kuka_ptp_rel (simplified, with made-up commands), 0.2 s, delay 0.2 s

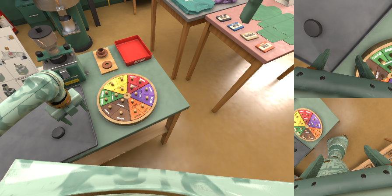R joints 134 46 -92 110 -103 132 -160, 362 -197 1285, 0 0 -100, 0 -100 0, 110. L joints 11 52 -23 123 92 -121 -44, 338 313 875, 1 -1 -100, 82 -57 1, 70. Torso joints 376. Base. Camera 122 5 1398, 53 4 -85, 8 -100 0

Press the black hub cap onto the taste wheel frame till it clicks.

R: PTP_REL {A1 0.05, A2 0.03, A3 0.03, A4 0.04, A5 0.02, A6 0.04, A7 0.01}
L: PTP_REL {A1 -12.30, A2 2.61, A3 10.38, A4 -0.01, A5 -1.45, A6 6.53, A7 -7.09}
